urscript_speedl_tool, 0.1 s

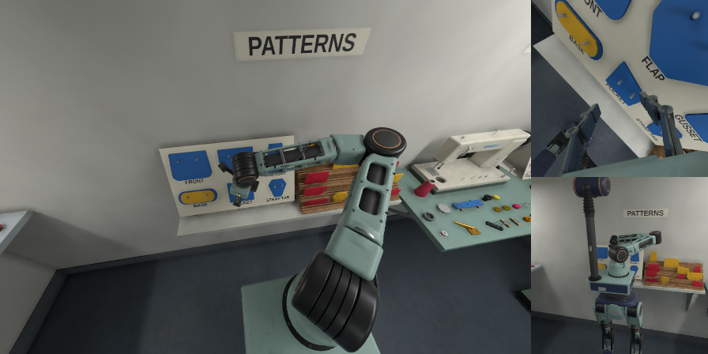R -97 587 444, -15 91 39, 30 -34 89, 86. Base. Head -10 48. Camera 771, 0 74 67, 100 0 0

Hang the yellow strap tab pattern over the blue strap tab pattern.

speedl(in_tool([-0.201, 0.129, -0.002, -0.11, 0.12, 0.52]), a=5)
rq_move(97)
set_base([0.000, 0.000, 0.00])
set_head([0.00, 0.00])
